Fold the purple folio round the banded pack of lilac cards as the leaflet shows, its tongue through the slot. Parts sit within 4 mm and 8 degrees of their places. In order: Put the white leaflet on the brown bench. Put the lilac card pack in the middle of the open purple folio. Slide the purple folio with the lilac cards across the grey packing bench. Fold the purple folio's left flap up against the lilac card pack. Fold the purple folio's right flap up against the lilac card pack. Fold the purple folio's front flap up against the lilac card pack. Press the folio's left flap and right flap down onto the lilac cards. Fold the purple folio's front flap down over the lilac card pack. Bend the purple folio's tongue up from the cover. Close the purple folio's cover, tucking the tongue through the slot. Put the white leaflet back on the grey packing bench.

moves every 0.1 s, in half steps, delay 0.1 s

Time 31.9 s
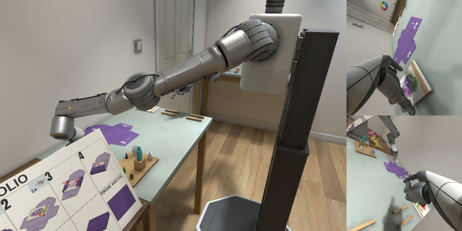C525 R514619574477597491409476468000t527586602i531619631m505543570r489541563e617550636 L385646473453586521466504406073t509510633i516388634m506453581r489457572e476563433

B515502501
hold
hold
hold
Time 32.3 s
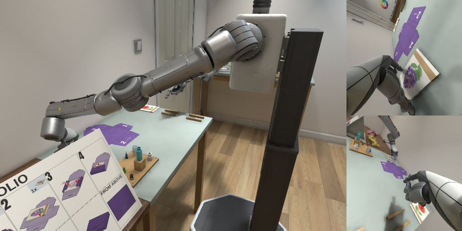C525 R508619575478597491409476467000t527586602i531619631m505543570r489541563e610550638 L378647474453586521466504406073t509510633i516388634m506453581r489457572e468563433

hold
hold
hold
hold
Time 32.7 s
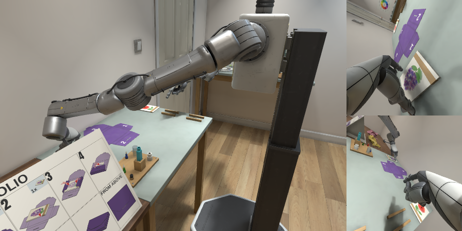C525 R508619575478597491409476467000t527586602i531619631m505543570r489541563e610550638 L379647474453586521466504406073t509510633i516388634m506453581r489457572e469563434

hold
hold
hold
L519492498e508502438
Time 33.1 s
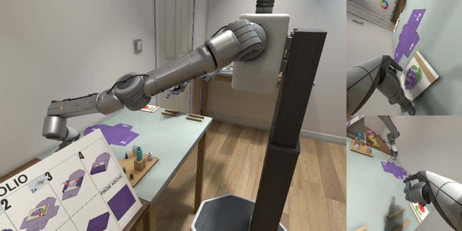C525 R508619575477597491409476467000t527586602i531619631m505543570r489541563e610550638 L379647474453586521466504406073t509510633i516388634m506453581r489457572e469563434

L541494498500502500500e518506389
L559500494e521504395
L540498496
hold
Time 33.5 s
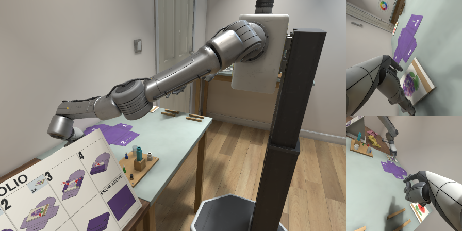C525 R508619575477597491409476467000t527586602i531619631m505543570r489541563e610550638 L386646473453586520465503406073t509510633i516388634m506453581r489457572e472564417

hold
hold
hold
hold
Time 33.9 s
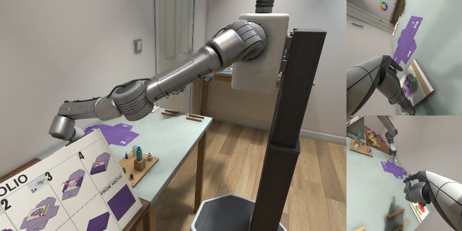C525 R508619575478597491409476467000t527586602i531619631m505543570r489541563e610550638 L387646474453586521465504406073t509510633i516388634m506453581r489457572e472564414

L505496497
L506496499
L504496500
hold
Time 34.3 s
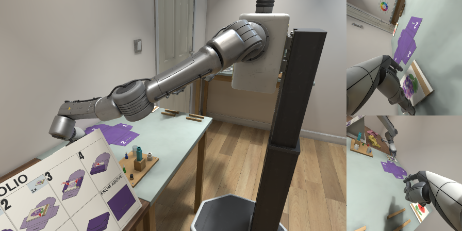C525 R508619575477597491409476467000t527586602i531619631m505543570r489541563e610550638 L387646474453586521465504406073t509510633i516388634m506453581r489457572e473564414

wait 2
L502500499
L498504501500502500500
L496506502
L498506501
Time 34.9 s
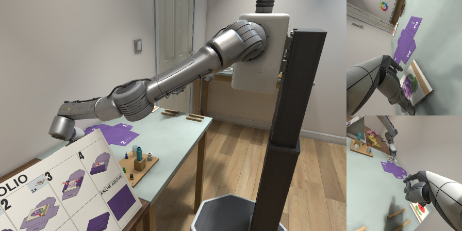C525 R508619575477597491409476467000t527586602i531619631m505543570r489541563e610550638 L387647474453586521465504407073t509510633i516388634m506453581r489457572e472564415

L503508501
L504506498
L504506498
L503506501
